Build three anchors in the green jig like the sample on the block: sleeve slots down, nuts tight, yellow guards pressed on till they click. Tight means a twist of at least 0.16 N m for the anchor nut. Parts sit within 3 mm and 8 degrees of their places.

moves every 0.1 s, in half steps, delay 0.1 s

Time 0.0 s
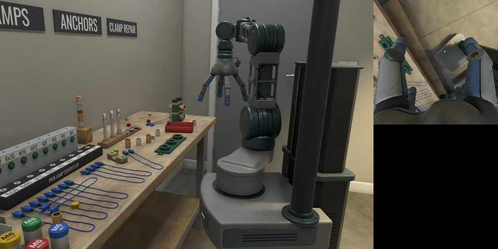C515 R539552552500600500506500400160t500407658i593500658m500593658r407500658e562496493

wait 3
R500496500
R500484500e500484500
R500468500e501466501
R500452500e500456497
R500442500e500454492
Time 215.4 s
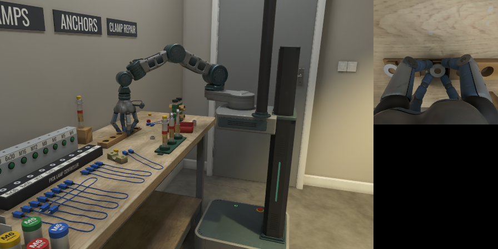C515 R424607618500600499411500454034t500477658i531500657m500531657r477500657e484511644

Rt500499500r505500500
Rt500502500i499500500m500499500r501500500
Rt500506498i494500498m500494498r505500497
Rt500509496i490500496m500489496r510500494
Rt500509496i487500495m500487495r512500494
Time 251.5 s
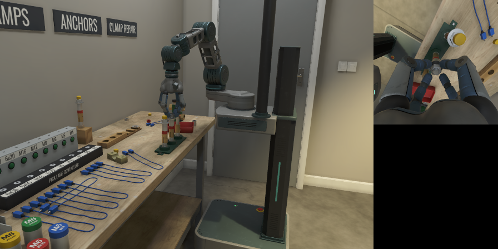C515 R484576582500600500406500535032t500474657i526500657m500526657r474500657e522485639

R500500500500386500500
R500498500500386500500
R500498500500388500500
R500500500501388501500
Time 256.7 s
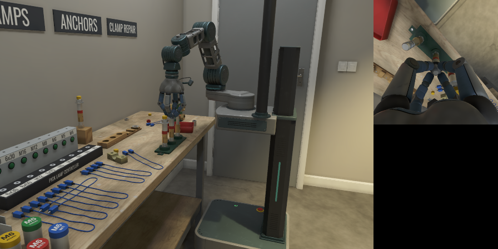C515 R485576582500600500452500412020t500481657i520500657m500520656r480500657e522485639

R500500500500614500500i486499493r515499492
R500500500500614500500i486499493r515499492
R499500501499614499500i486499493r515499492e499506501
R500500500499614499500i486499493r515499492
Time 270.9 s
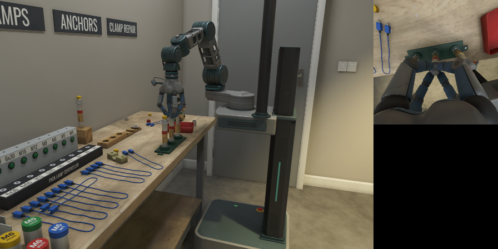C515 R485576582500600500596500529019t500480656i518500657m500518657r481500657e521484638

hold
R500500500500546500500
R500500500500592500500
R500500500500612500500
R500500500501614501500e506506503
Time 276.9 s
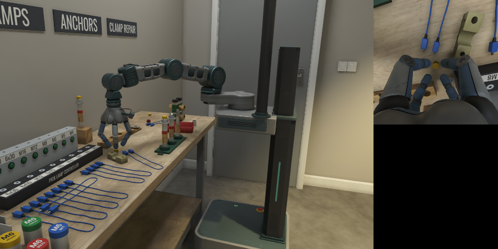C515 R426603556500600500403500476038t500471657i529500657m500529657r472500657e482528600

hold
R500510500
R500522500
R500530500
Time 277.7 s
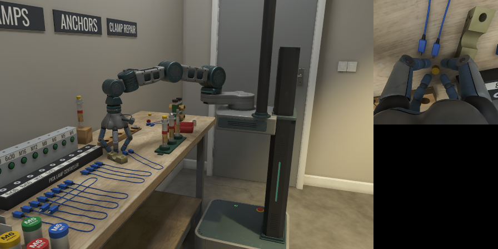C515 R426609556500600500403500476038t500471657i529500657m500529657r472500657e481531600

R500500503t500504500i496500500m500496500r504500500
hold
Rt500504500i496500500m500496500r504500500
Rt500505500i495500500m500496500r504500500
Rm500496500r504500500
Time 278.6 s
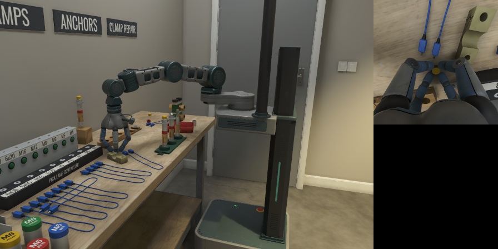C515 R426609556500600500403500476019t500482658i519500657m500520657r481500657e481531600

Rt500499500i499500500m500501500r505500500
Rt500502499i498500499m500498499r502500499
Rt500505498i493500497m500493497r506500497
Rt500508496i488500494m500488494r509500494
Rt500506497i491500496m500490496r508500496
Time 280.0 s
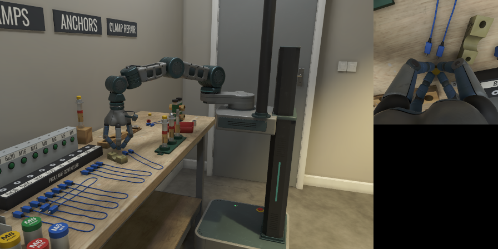C515 R432604559500600500403500474016t500484657i518500657m500519657r483500657e486520606

R580436538501490499500i488500495m500488495r511500495e552430558
R582436539501490499500e557434559
R582434539501490499500e556434554
R582434539500490497500m500488494
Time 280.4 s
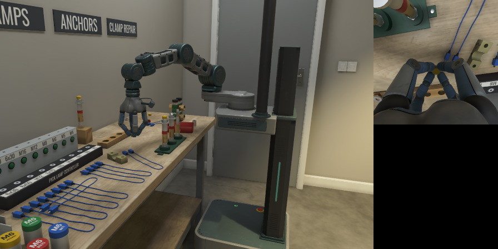C515 R448590566499600500405499468016t500484657i518500657m500519657r483500657e498506618

R583434538500490497500
R583434538501490499500
R582434539501490499500
R582436539501490499500
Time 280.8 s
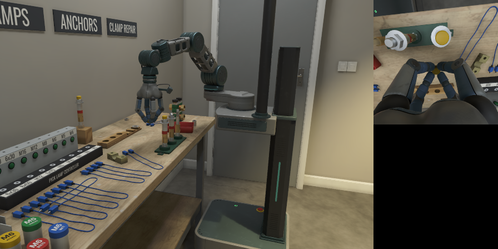C515 R465577574499600500408499461016t500484657i518500657m500518657r483500657e512493630

R577438538500492497500
R569450532500492497500
R556466526503494497500
R537494516503496497500
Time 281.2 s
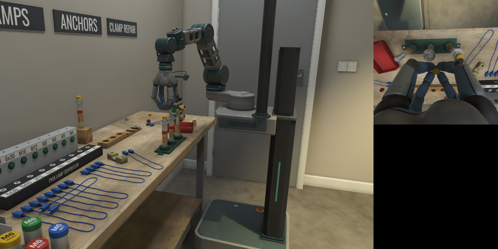C515 R481565581499600499410499455016t500484657i518500657m500518657r483500657e522485640

R520516508501498499500
R507524504
R503518503
R500510500
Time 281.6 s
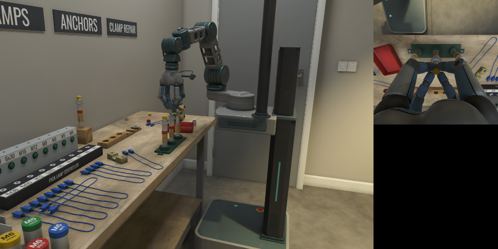C515 R485568582500600500411500454016t500484657i518500657m500518657r483500657e523485641

hold
hold
hold
R500506500
R499512499
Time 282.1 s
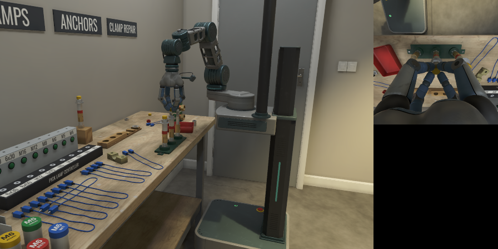C515 R485569582500600500411500454016t500484657i518500657m500518657r483500657e523485640

R499516499
R500516500
R500516500
R500516500
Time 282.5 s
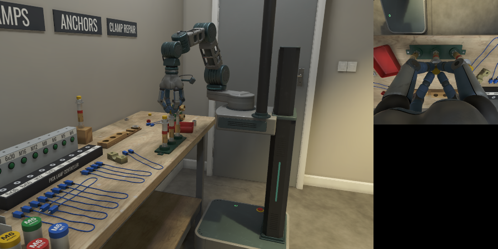C515 R485572582500600500411500454016t500484657i518500657m500518657r483500657e523486639

R499516501
R499520501
hold
R500518500
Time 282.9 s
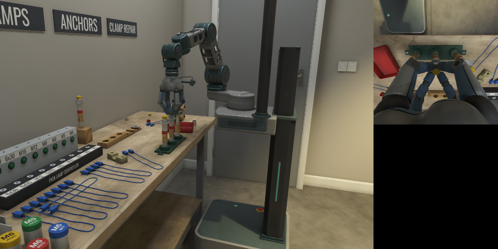C515 R485574582500600500411500454015t500484657i517500657m500518657r483500657e522486639

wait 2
Rt500514493i480500488m500480489r520500489
Rt500521487i469500479m500469480r531500480
R499520501t500524485i465500475m500465476r534500476
R499526501
R500530503
R501534501
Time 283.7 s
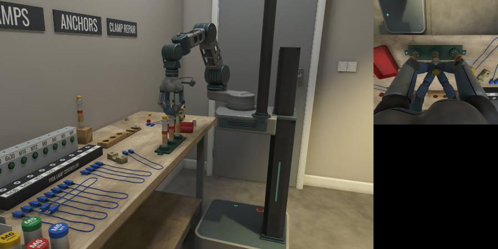C515 R485574582499600499411499454014t500485656i516500656m500518656r484500656e522486639

R500534500
R499534501
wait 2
R499522501
R499512501
R500500500
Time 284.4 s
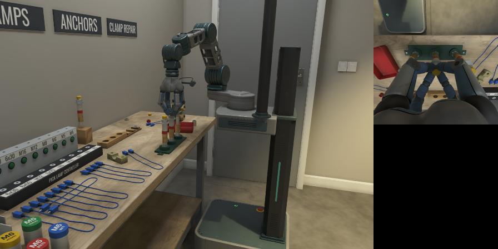C515 R485574582500600499411499454014t500485656i516500656m500518656r484500656e522486639

R500492500
R500492500
R500492500
hold
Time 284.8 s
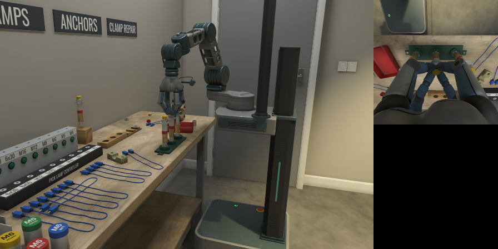C515 R485573582500600500411500454014t500485656i517500656m500518657r484500656e522486639

hold
hold
R500500500
R500504500t500517490i473500483m500472483r527500483
Rt500506497i490500495m500490495r510500495
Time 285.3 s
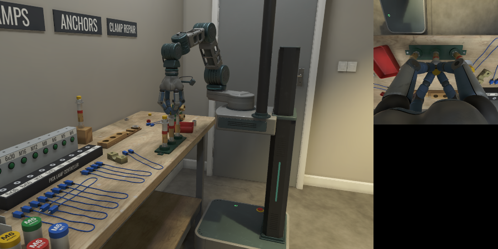C515 R485573582500600500411500454014t500485656i517500656m500518657r484500656e522486639

R501500501t500499500i501500500m500501500r499500500
Rt500497500i503500500m500503500r497500500
Rt500495500i505500500m500505500r495500500
Rt500489500i510500500m500510500r490500500
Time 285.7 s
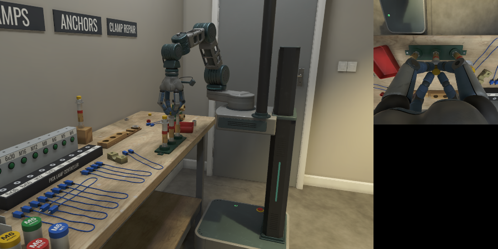C515 R485573582500600500411500454020t500482657i519500657m500521657r481500657e522486639

Rm500508500
Rt500493501
Rm500501501
Rr499500501
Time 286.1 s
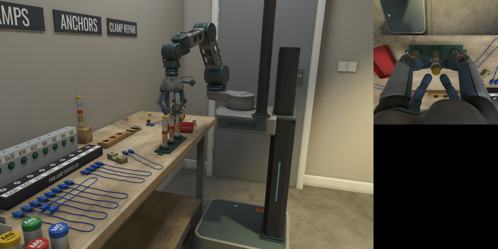C515 R485573582500600500411500454038t500471657i529500657m500529658r472500657e522486639

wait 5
R500502500
hold
hold
hold
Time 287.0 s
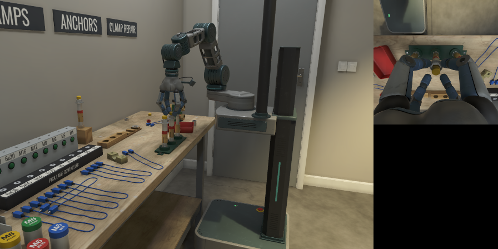C515 R485574582500600500411500454038t500471657i529500657m500528658r471500658e522486639

R500484503t500499500m500501500r499500500
R497466509
R488452527
R479454551
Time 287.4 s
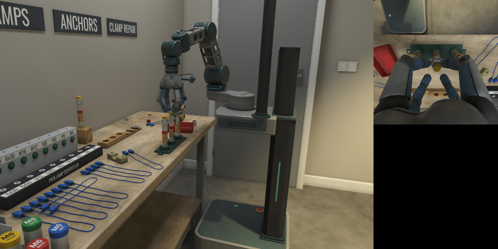C515 R484568585500600500411500454040t500470657i529500657m500529658r471500658e523484642

R468470577
R461490596
R457504606
R459512607
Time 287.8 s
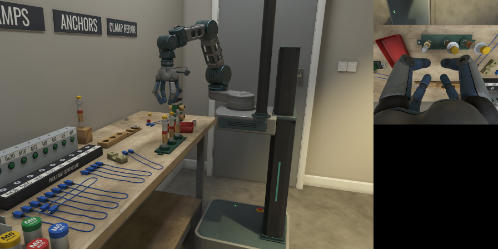C515 R476564603500600500411500454040t500470657i529500657m500529658r470500658e526481653

R459520604e507504545
R459526601
R459534601
R460540600
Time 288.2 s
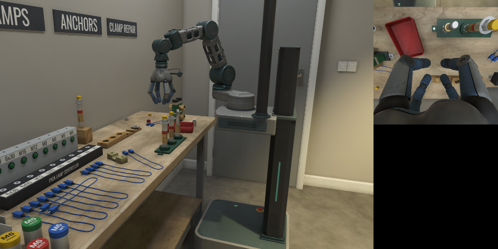C515 R468570625500600500411500454040t500470657i529500657m500529658r470500658e526482662

R461546599
R463546597
R463548597
R461546596
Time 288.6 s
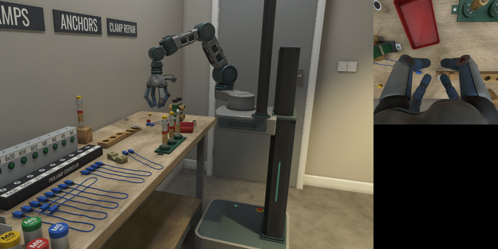C515 R461580646501600500411500454040t500470657i529500657m500529658r470500658e522485668

R460546597
R461548596e470532535
R461548596
R463546597
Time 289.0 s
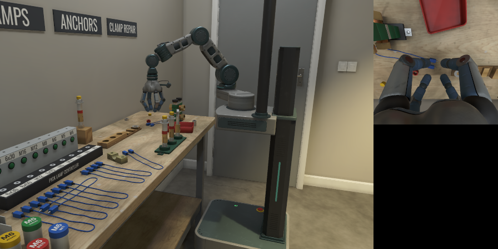C515 R453589666501600500411500454040t500470657i529500657m500529658r470500658e515491676

R461546596
R463546589
R473542569
R483536544
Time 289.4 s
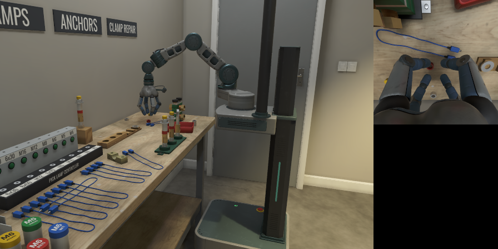C515 R446599685501600500411500454040t500470657i529500657m500529658r470500658e508498683

R492526520
R497516506
R500508500
R500504500
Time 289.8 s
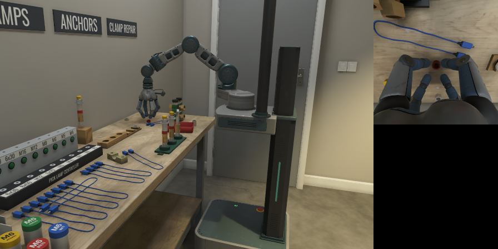C515 R445603687500600500411500454040t500470657i529500657m500529658r470500658e506500685

R500502500
hold
hold
R500512497
R500524497
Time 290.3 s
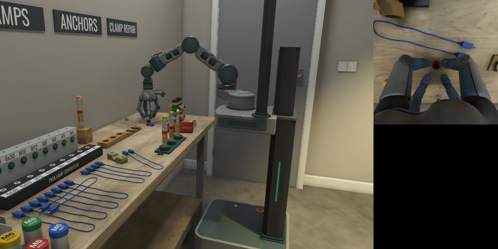C515 R445604687500600500411500454040t500470657i529500657m500529658r470500658e506501684

R500530497
R500526500
R500516500
hold
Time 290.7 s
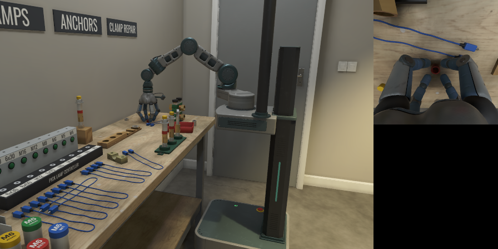C515 R445609687500600500411500454040t500470657i529500657m500529658r470500658e504503684

hold
Rt500505500i496500501m500494500r506500500
hold
Rt500505500i495500500m500494499
Rt500505500i494500500m500494500r506500500
